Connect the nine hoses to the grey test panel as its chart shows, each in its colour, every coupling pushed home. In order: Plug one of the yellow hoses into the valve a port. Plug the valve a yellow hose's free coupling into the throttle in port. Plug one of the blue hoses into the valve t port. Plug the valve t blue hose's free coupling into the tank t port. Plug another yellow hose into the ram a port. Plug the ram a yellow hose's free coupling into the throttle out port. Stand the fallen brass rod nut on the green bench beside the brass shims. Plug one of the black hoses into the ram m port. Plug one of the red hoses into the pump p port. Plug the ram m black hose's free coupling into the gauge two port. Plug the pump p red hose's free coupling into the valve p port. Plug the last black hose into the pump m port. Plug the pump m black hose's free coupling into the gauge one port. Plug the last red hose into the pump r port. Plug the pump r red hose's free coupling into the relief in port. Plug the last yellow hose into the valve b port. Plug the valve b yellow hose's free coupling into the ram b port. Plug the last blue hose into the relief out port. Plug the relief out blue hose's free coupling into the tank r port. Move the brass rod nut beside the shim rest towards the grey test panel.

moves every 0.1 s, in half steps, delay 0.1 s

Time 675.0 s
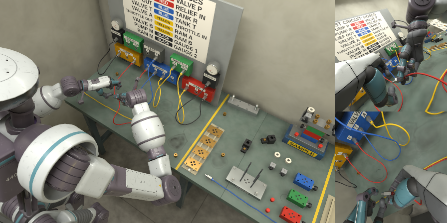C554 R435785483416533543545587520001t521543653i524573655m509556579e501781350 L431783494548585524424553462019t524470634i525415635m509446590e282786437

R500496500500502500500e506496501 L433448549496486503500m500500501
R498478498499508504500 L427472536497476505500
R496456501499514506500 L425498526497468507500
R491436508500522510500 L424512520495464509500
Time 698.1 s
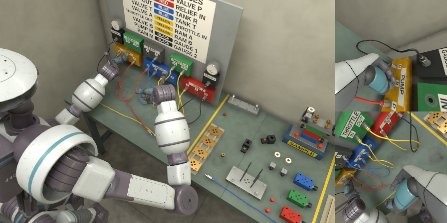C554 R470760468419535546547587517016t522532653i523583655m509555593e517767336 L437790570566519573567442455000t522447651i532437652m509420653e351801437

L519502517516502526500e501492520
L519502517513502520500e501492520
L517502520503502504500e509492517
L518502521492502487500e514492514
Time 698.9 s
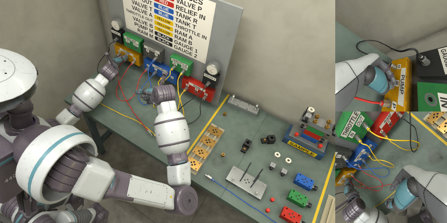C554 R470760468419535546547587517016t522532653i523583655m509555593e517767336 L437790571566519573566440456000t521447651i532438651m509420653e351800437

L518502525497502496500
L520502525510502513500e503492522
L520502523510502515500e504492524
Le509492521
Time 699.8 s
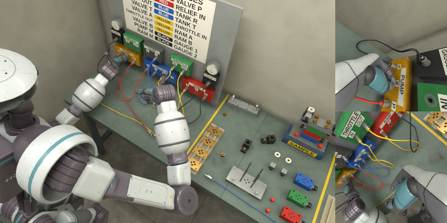C554 R470760468419535546547587517016t522532653i523583655m509555593e517767336 L437790571566519573567441455000t521448651i532438651m509420653e351801437

L505502505
hold
hold
hold
L500502502500500500500
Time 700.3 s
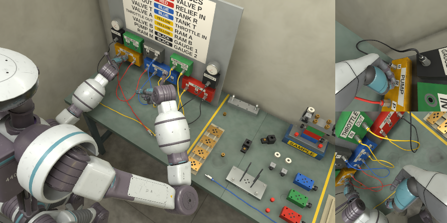C554 R471760468419535546547587516016t522532653i523583655m509555593e517767336 L437790570566519572567441455000t521448651i532438652m509420653e351801436

hold
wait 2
L500500500
hold
hold
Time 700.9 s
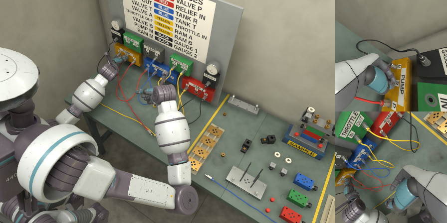C554 R471760468419535546547587516016t522532653i523583655m509555593e517767336 L437790570566519573567441454000t522447651i532437652m509420653e351801436

Lt504473487i498509496
Lt503474487i499509496
hold
Li499508496
Lt502475486
Lt501481490i499505498m499512496
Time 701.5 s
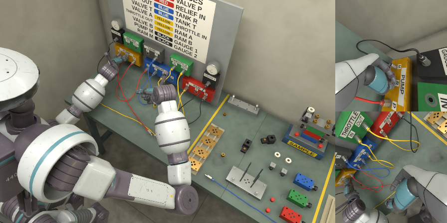C554 R471760468419535546547587516016t522532653i523583655m509555593e517767336 L437790570566519573567441455000t522447651i534438652m509420653e351801436

L500500502t499495497i500499500m500505499
L503500506500500502500t498503500i502496501m500499500
Lt498504500i502495501
Li502495502m500499500
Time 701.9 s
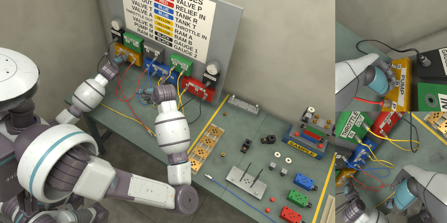C554 R470760468419535546547587516016t522532653i523583655m509555593e517767336 L437790571566519573567441455000t521450651i534438651m509420654e351801436

Lm500499500
Lt500502500i501494502m500497500
Lt501508501i502487502m500492500
L503500504t501514502i501476503m500490501
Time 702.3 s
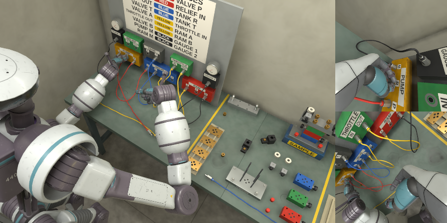C554 R471760468419535546547587516016t522532653i523583655m509555593e517767336 L437790571566519573567442455005t520453651i535437651m509417654e351801436

L492500489t501516502i499469503m500489501
L478498475i498470503
L470498466i498488501m500498500e468512477
L468494465i499498501m500501500
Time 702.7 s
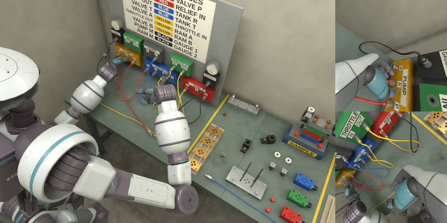C554 R471760469419535546547587516016t522532653i523583655m509555593e517767336 L434790567566520573567442455044t521470653i533405654m509405655e350802434

L473496468i499504500m500502500
L477494473498502498500i500507500m500502500
L487498484i501507500m500503500
L495500495500500500500i501505500m500503500
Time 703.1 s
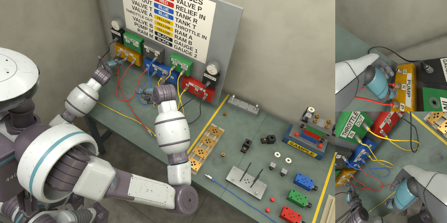C554 R471760468419535546547587516016t522532653i523583655m509555593e517767336 L428789560567520572567441455042t521471653i533409655m509407655e344804428

Lm500503500
Li500501500m500503500
Lm500503500
L502500502497500494500m500503500
L505502505492500489500
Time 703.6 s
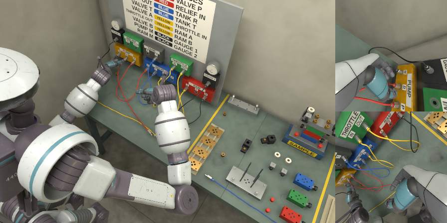C554 R471760468419535546547587516016t522532653i523583655m509555593e517767336 L428789560566520572567441455038t521471653i534413655m509411655e343804428

L505504507489500483500e507498505
L507504507487500482500e507496507
L505506507487500482500
L505504507487500482500
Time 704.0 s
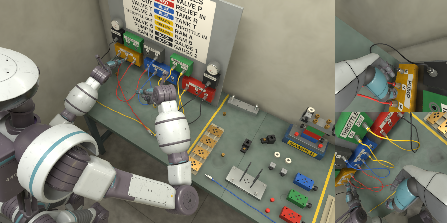C554 R471760468419535546547587516016t522532653i523583655m509555593e517767336 L430789561568517571560431459037t521471653i534413655m509413654e345804428

L505506507487500482500
L507502507487500482500
L508504509487500482500
L510504511487500484500e509498509
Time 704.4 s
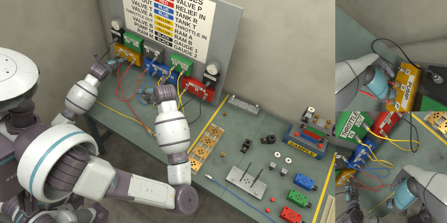C554 R471760468419535546547587516016t522532653i523583655m509555593e517767336 L431790563571514569549420466037t521471653i534413655m509413654e348804428

L514504514492500489500e510494515
L521506519495500495500e517494518
L519504515
hold
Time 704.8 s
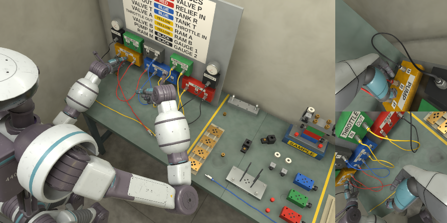C554 R471760468419535546547587516016t522532653i523583655m509555593e517767336 L434791566572512569542414472037t521471653i534413655m509413654e351803431

hold
hold
hold
hold
